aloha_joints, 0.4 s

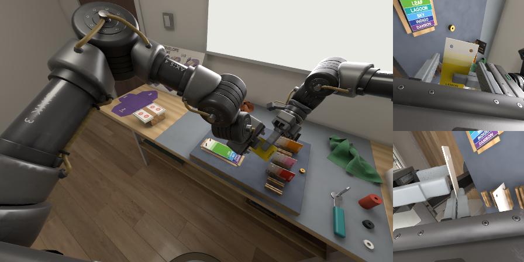R joints 107 30 -116 84 -64 62 -75, 493 -170 959, -51 50 -70, 50 -49 -72, 1. L joints 113 -2 -108 109 -47 -25 65, 509 -131 965, 49 -49 -72, 51 -51 69, 71. Torso joints 650. Base. Camera 132 13 1351, 71 11 -69, 15 -99 0
[1.968, -0.037, -1.884, 1.910, -0.820, -0.435, 1.132, 0.65, 1.875, 0.522, -2.016, 1.466, -1.109, 1.079, -1.301, 0.01, 0.650, 0.000, 0.000, 0.000]

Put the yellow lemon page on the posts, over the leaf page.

[1.964, -0.045, -1.905, 1.898, -0.800, -0.446, 1.120, 0.48, 1.875, 0.524, -2.014, 1.470, -1.108, 1.074, -1.299, 0.00, 0.651, 0.000, 0.000, 0.000]
